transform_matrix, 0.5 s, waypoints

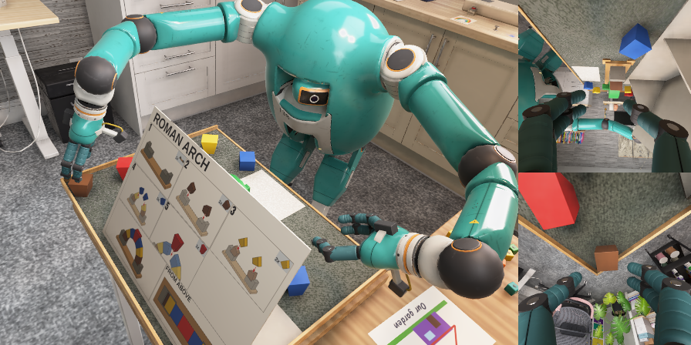R 671 -259 94, 20 -27 -94, 82 58 0, 64, tips 0 -41 145, 12 40 146, -12 40 146. L 540 305 155, -24 -81 -53, 96 -28 0, 52, tips 0 35 145, 12 -34 146, -12 -34 146. Base. Camera 995 423 648, -65 -41 -64, -58 81 8
right matrix: -0.541 0.817 0.199 0.671 0.770 0.576 -0.274 -0.259 -0.339 0.005 -0.941 0.094; gripper: 0.064; thumb: 0.000 -0.041 0.145; index: 0.012 0.040 0.146; middle: -0.012 0.040 0.146
left matrix: 0.152 0.960 -0.235 0.540 0.510 -0.280 -0.814 0.305 -0.847 0.004 -0.532 0.155; gripper: 0.052; thumb: 0.000 0.035 0.145; index: 0.012 -0.034 0.146; middle: -0.012 -0.034 0.146
base: 0.000 0.000 0.000

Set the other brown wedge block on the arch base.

right matrix: -0.554 0.807 0.204 0.677 0.756 0.590 -0.282 -0.259 -0.348 -0.003 -0.937 0.051; gripper: 0.048; thumb: 0.000 -0.033 0.146; index: 0.012 0.031 0.146; middle: -0.012 0.031 0.146
left matrix: 0.152 0.960 -0.235 0.539 0.510 -0.280 -0.814 0.305 -0.847 0.004 -0.532 0.155; gripper: 0.053; thumb: 0.000 0.036 0.145
